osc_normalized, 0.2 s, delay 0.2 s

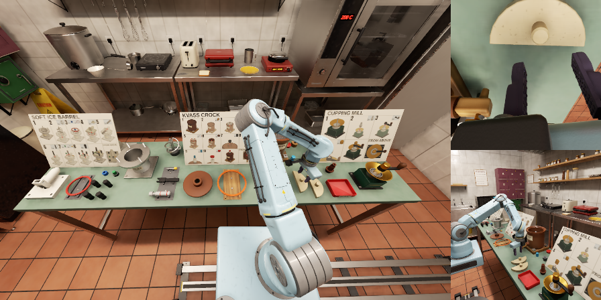R 434 -196 78, 1 0 -100, -96 -27 -1, 44. Base. Head 0 49. Camera 18 185 722, 66 0 -75, 0 -100 0

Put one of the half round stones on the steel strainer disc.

[-0.008, -0.035, -0.038, 0.000, 0.000, 0.000, 0.14, 0.000, 0.000, 0.000, 0.000, 0.000]
